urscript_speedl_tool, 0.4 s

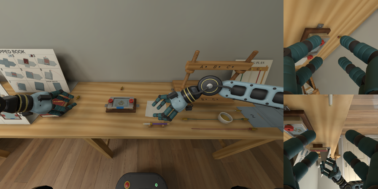R 74 368 249, -71 70 0, 0 0 -100, 40, tips 19 -28 131, 19 28 131, -19 28 131, -19 -28 131. L -348 355 289, 35 71 61, -47 -42 77, 25, tips 18 20 131, 19 -21 131, -19 -20 131, -19 20 131. Base. Head 0 46. Camera 1335, 0 72 69, 100 0 0

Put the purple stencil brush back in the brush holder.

halt
